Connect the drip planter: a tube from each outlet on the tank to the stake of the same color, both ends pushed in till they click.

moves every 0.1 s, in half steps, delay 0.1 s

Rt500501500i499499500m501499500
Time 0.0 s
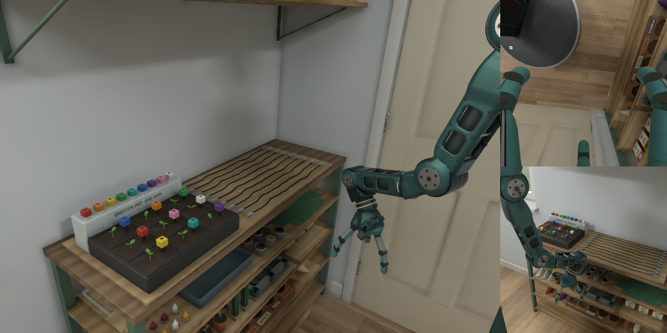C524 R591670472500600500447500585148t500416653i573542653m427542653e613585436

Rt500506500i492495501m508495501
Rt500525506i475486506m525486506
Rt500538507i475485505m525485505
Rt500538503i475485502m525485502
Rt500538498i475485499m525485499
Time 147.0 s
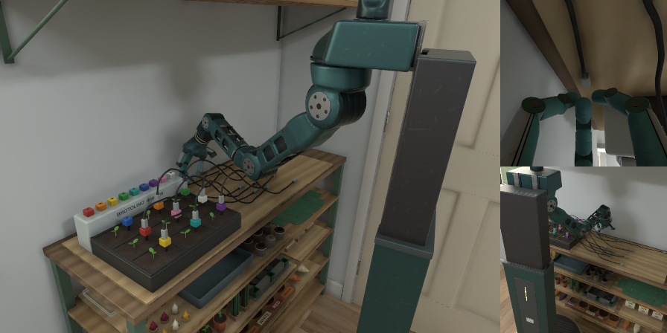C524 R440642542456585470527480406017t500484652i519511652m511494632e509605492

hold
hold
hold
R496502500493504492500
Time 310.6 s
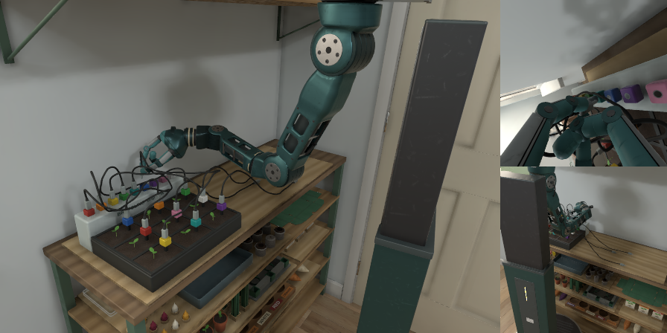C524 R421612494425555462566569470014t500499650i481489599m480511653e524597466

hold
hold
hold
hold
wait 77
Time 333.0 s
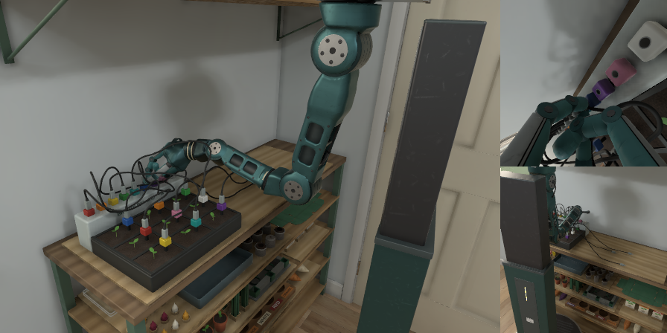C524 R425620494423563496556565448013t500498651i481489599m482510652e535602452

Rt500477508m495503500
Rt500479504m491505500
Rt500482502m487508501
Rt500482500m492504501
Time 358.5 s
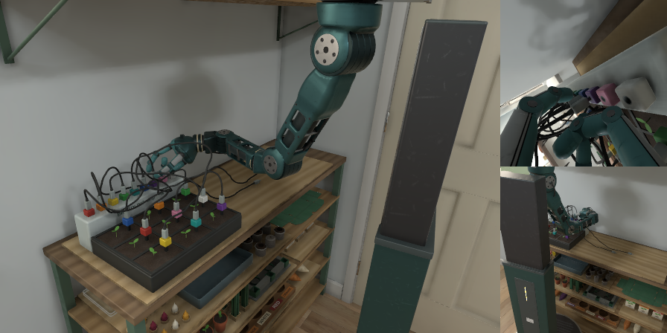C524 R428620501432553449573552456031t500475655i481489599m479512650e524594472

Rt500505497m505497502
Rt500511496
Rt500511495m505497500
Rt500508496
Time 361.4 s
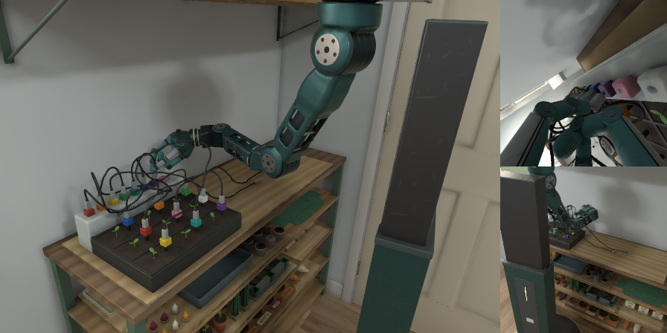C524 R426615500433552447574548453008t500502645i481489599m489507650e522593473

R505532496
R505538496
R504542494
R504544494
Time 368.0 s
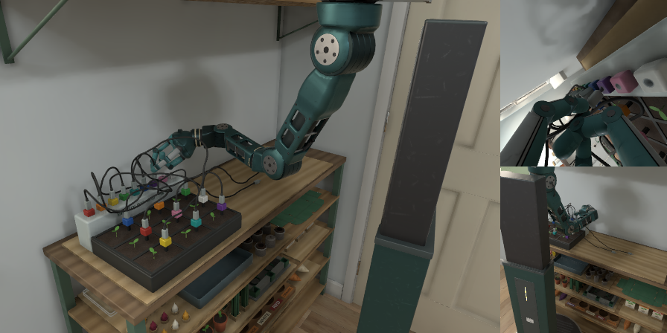C524 R427615499433551447574547452009t500499647i482489599m487507651e523594472

hold
hold
R500506500
R496506502
R494508502
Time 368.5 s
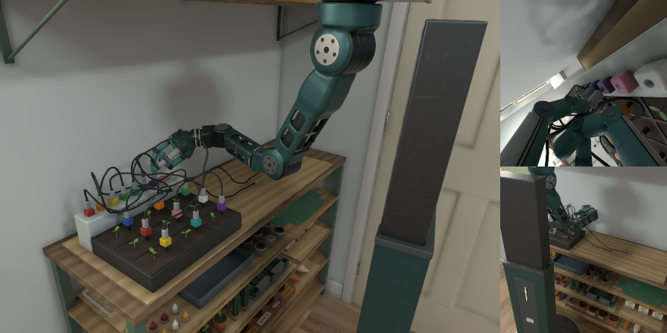C524 R427615499433551447574548452008t500499647i482489599m487507651e523594472

R494510502
R496514502
R499516498
R503518497
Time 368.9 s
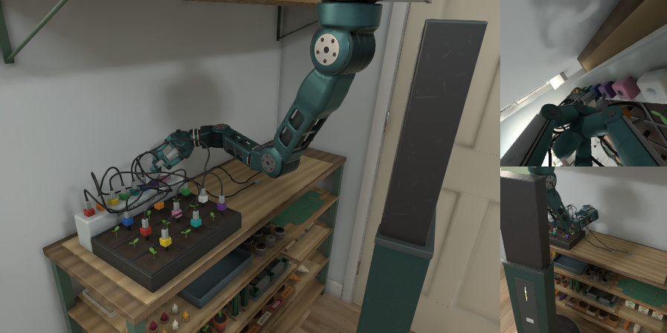C524 R426616500433551447574547452011t500515635i481489599m496502646e522593473

R501512497
hold
hold
hold
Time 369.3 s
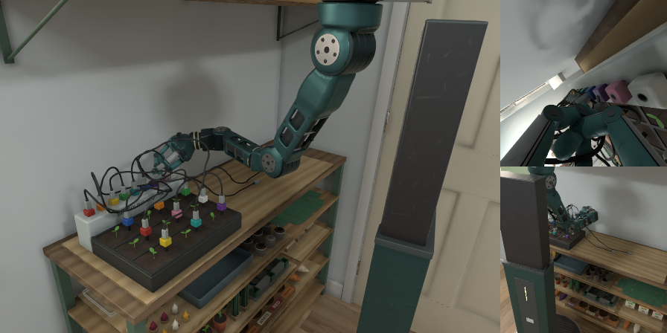C524 R426618500433551447574547452011t500516633i482490599m497502645e522593473

R500500500
hold
Rt500502495m494504506
Rt500487508m486508507
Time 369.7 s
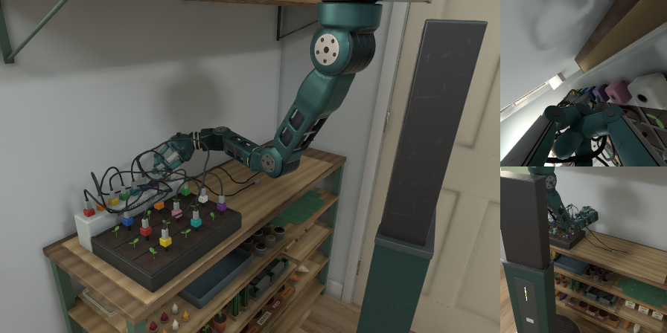C524 R426618500433552447574547452011t500516633i482490599m497502645e522593473

Rt500483508
Rt500485505
Rt500483505
Rt500486506
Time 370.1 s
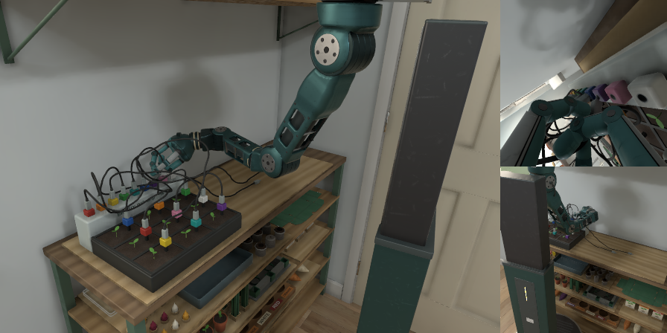C524 R426618500433552447574547452011t500499639i482489599m484509652e522593473

Rt500490506
Rt500495504
Rt500498503
hold
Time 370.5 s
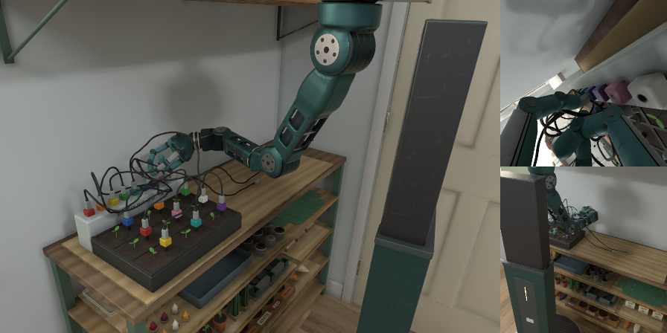C524 R426618500433551447574547452020t500486647i482489599m483510652e522593473

hold
hold
hold
hold
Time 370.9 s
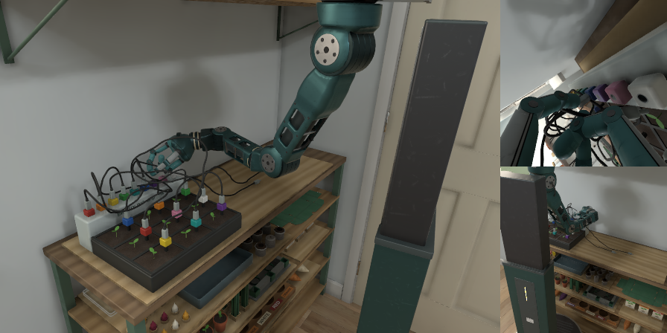C524 R426618500433551447574547452020t500486648i482489599m483510652e522593473

hold
hold
hold
hold
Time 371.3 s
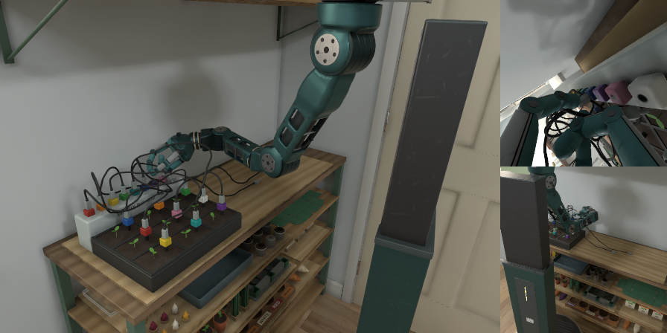C524 R426618500433551447574547452020t500486648i482489599m483510652e522593473

hold
hold
Rt500509500i500500510m505497500
Rt500513499i501501512
Rt500510499i502501511
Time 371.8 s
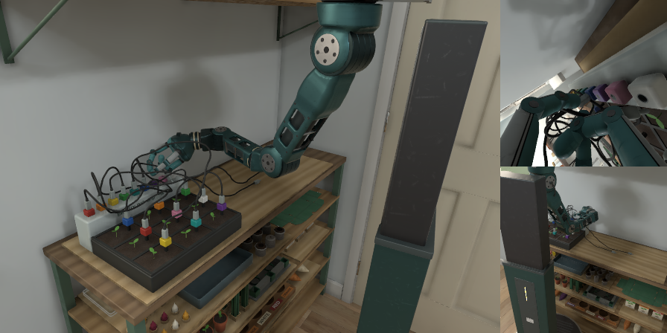C524 R426618500433551447574547452018t500488648i481489601m484509652e522593473

Ri501501508
hold
hold
hold
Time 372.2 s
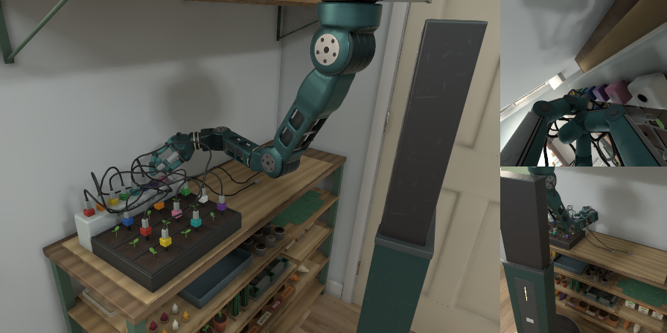C524 R426618500433552447574547452009t500497648i482490612m488507652e522593473

hold
hold
hold
hold
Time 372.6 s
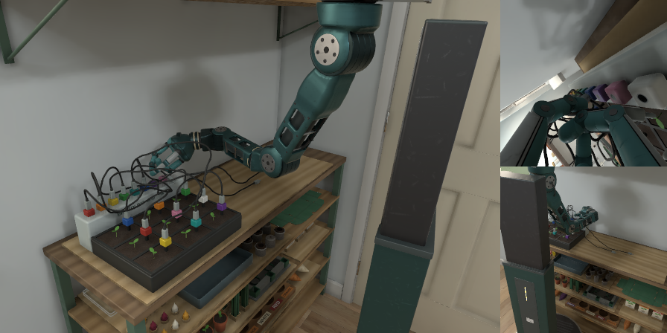C524 R426618500433552447574547452008t500497648i482490614m488507652e522593473

hold
Rt500505497i505503512m503498500
hold
Ri505503512
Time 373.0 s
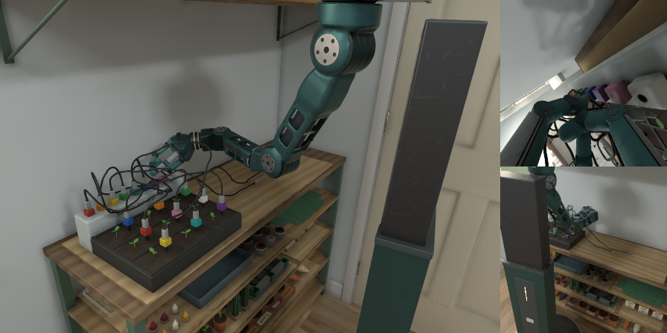C524 R426618500433552447574547452007t500498647i483490616m488507652e522593473

hold
hold
hold
hold
hold
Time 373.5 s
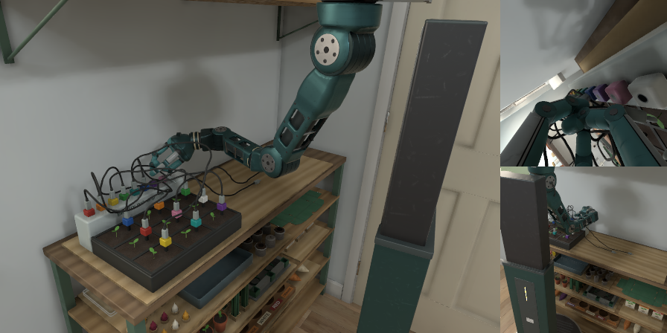C524 R426618500433552447574547452005t500500647i484491623m489506653e522593473

hold
Ri508505513
hold
hold
hold
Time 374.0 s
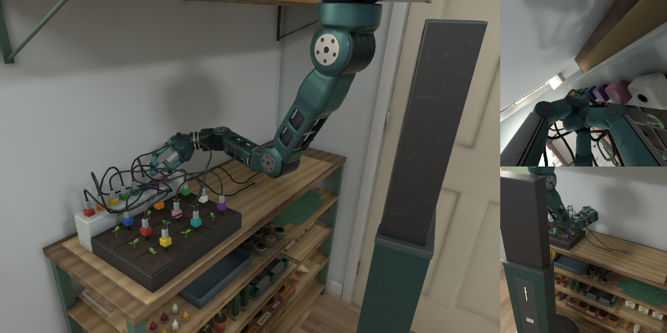C524 R426618500433552447574547452005t500500647i484491627m489506653e522593473

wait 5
R502478499503500503500
R502454499506500504500
R504442500507500506500
R507440501507500506500
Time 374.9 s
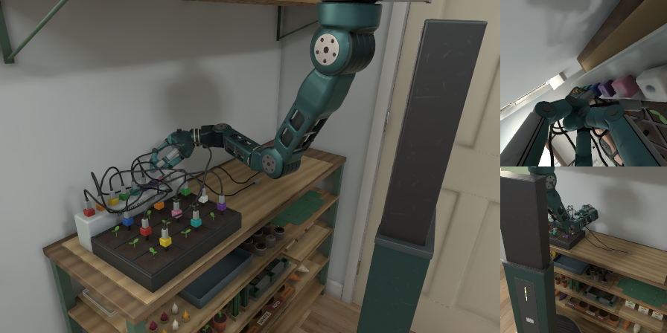C524 R427614500432552448573549453005t500500647i484491627m489506653e523594472

R512440502507502506500
R513442501507502506500
R515442500505500507500
R516442502505500507500
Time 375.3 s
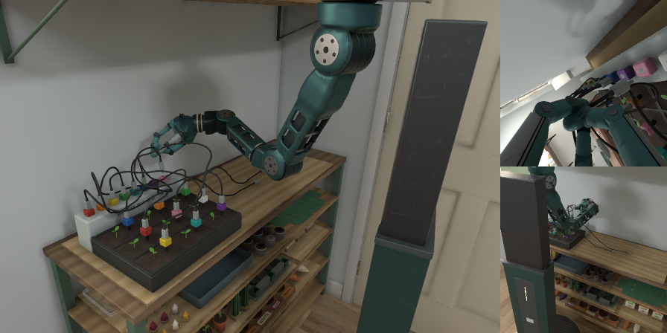C524 R429601500429552451571555455005t500500647i484491627m489506653e524595472

R519444503507502506500
R520446502507502506500
R522450502504500505500
R519458503503500503500
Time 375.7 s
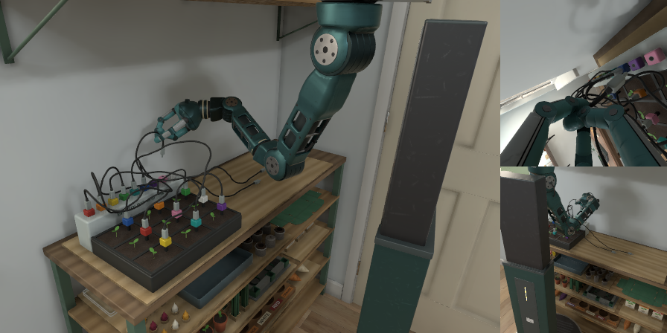C524 R433589501427551455568560457005t500500647i484491627m489506653e525595472

R512474502
R504492498501500502500
R499500498
hold
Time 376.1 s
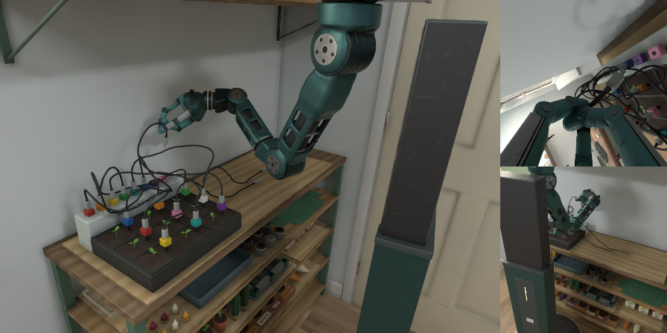C524 R435583501426550456567561458005t500500647i484491627m489506653e526595473

hold
hold
R509520518510504494500
R521544535520510485500
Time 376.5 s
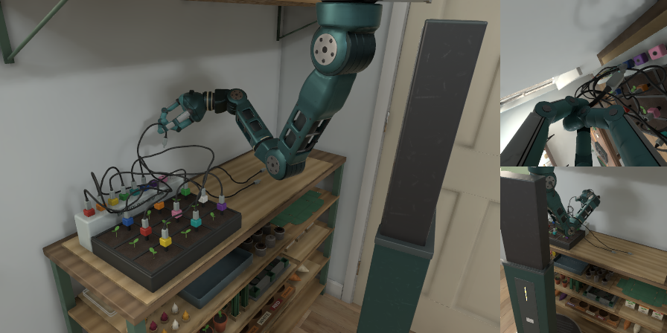C524 R435583501426550456567562458005t500500647i484491627m489506653e526595473

R532560545525512481500
R537564550528512480500
R543568552531512476500
R547566552531512475500
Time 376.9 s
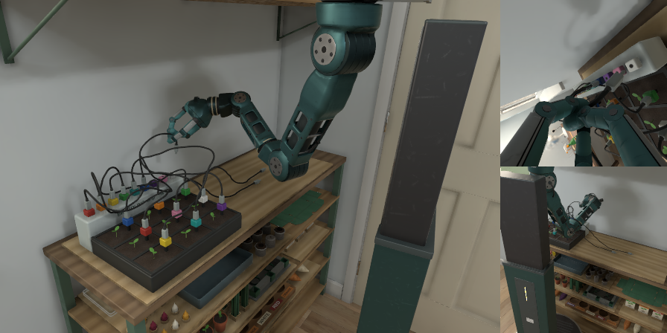C524 R441595511430565471571560463005t500500647i484491627m489506653e528596472

R552562552530512473500
R555560551529510471500
R558556548527508472500
R562554546527508472500
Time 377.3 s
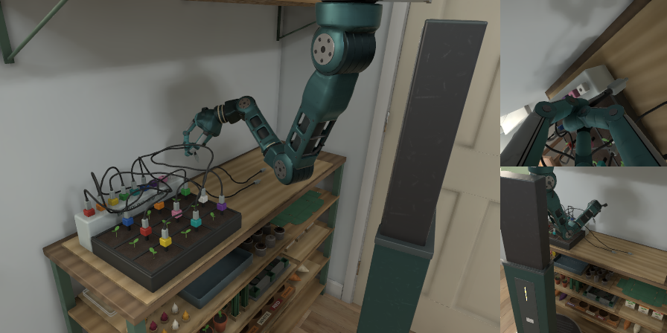C524 R452609523443582493579553470005t500500647i484491627m489506653e532597470

R568552544525506470500
R571548542524506469500
R573544541524504469500
R576542538523502467500
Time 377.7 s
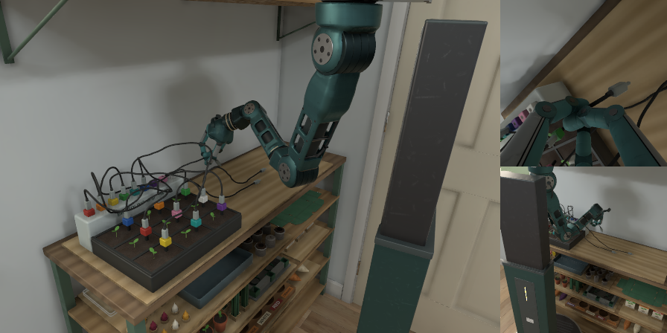C524 R465619532459591509587542475005t500500647i484491627m489506653e535598468

R579540535522502465500
R582536531521502466500
R585532528518502465500
R586530525517500463500
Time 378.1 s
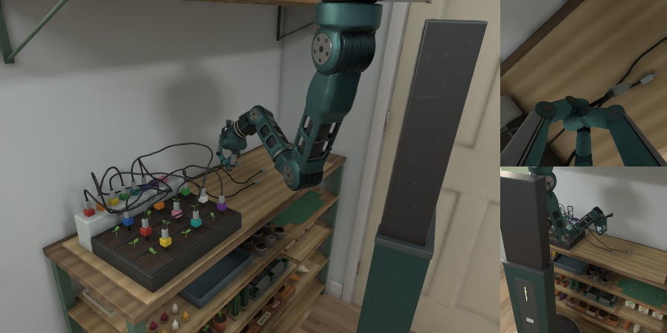C524 R484629541485595528595522479005t500500647i484491627m489506653e538600465

R588524525516498461500
R590522519516498461500
R593518516514498460500
R593516512511498459500
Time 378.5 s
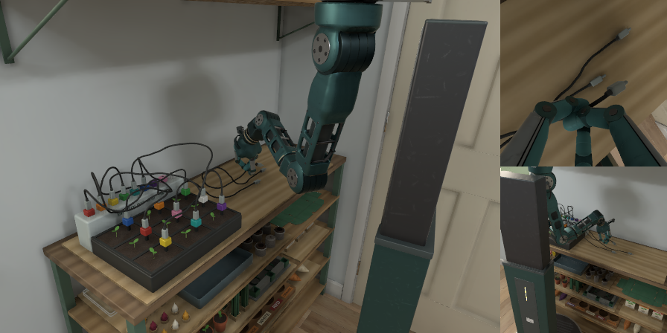C524 R502634546507592538598500481005t500500647i484491627m489506653e540601462

R594512509509496459500
R589510507508496460500
R571518504506496467500
R546530501504498477500
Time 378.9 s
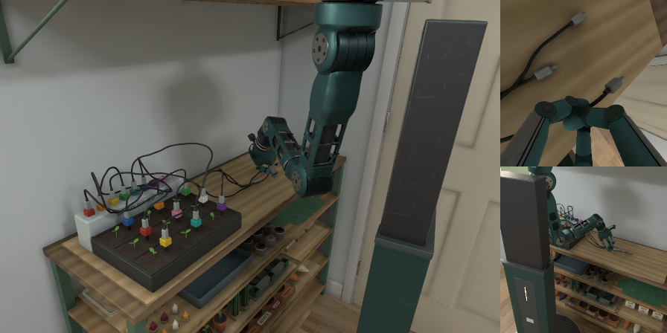C524 R523637549532583546595473482005t500500647i484491627m489506653e543601459

R523536499
R506536500500500496500
R500536500
R498532501
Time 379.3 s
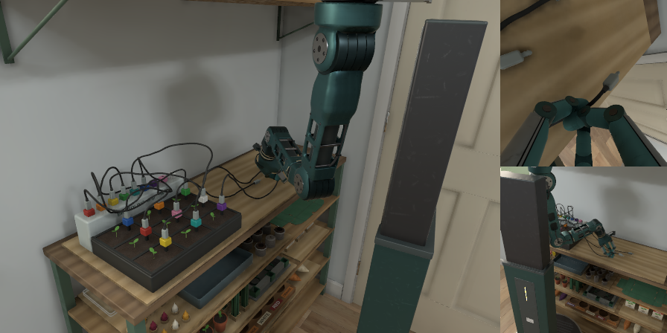C524 R532644550543576549590460483005t500500647i484491627m489506653e544602457

R500520500
hold
hold
R499500498
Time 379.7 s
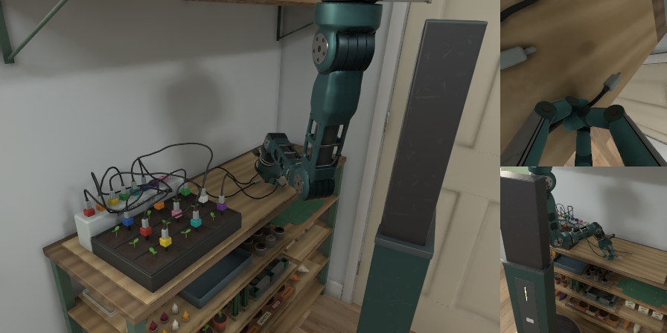C524 R532649550543576549590460483005t500500647i484491627m489506653e544602456

hold
hold
Ri505503504m500500499
Rt500489502i505503505m493504500
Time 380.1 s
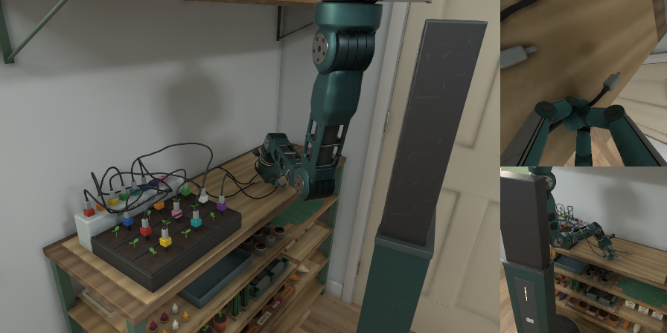C524 R532649550543576549590460483005t500500647i484491627m489506653e544602456

Rm493504499
hold
Rt500498500
Rt500500499
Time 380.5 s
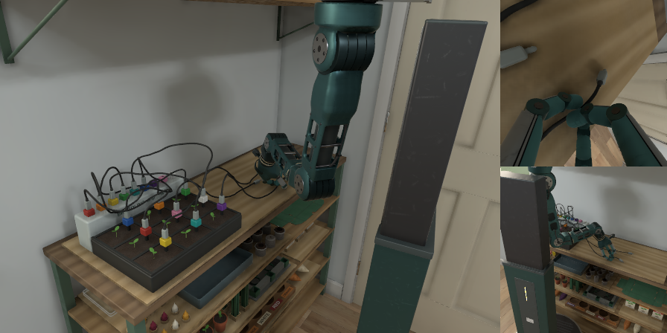C524 R532649550543576549590460483013t500490649i488493630m483510652e544602456

hold
Rt500498501
Rt500496503
Rt500495504
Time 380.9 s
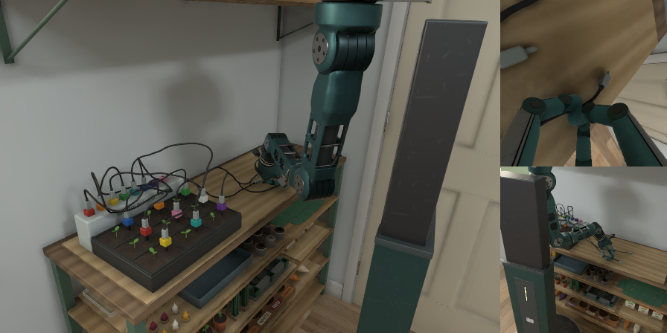C524 R532649550543576549590460483013t500489649i489494632m482511652e544602456

hold
hold
hold
hold
